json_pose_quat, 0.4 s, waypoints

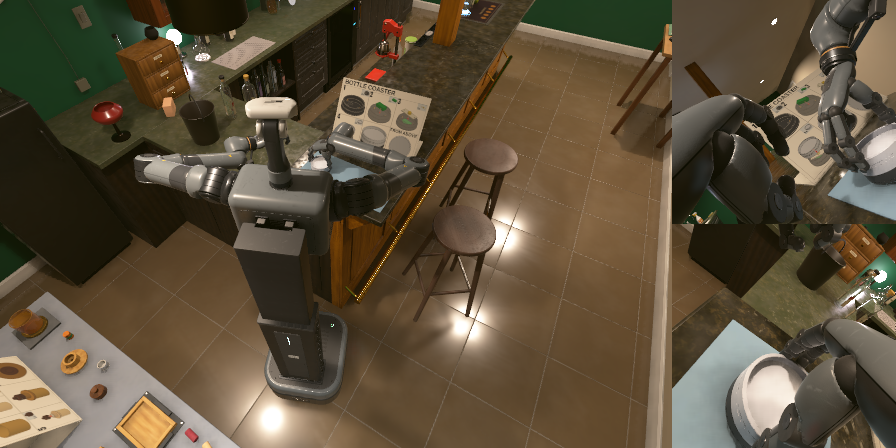R 545 -15 50, 1 1 -100, 43 91 1, 85, tips 16 -3 124, 28 97 125, 6 100 125, -14 43 57. L 549 143 125, 45 -55 -70, -37 59 -71, 10, tips 18 -28 108, 26 -65 109, 6 -44 75, -13 -40 66. Base. Camera -642 -262 1131, 61 9 -78, 14 -99 0
{"right": {"position": [0.545, -0.015, 0.050], "rotation": [0.003, 0.218, 0.976, 0.006], "gripper": 0.085, "thumb": [0.016, -0.003, 0.124], "index": [0.028, 0.097, 0.125], "middle": [0.006, 0.100, 0.125], "ring": [-0.014, 0.043, 0.057]}, "left": {"position": [0.549, 0.143, 0.125], "rotation": [0.147, -0.272, 0.881, -0.359], "gripper": 0.010, "thumb": [0.018, -0.028, 0.108], "index": [0.026, -0.065, 0.109], "middle": [0.006, -0.044, 0.075], "ring": [-0.013, -0.040, 0.066]}, "base": [0.000, 0.000, 0.000]}

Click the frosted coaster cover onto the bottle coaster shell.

{"right": {"position": [0.546, -0.015, 0.047], "gripper": 0.070, "thumb": [0.017, 0.008, 0.125], "index": [0.028, 0.091, 0.126], "middle": [0.006, 0.094, 0.125], "ring": [-0.013, 0.043, 0.057]}, "left": {"index": [0.026, -0.064, 0.109], "middle": [0.006, -0.044, 0.074]}}
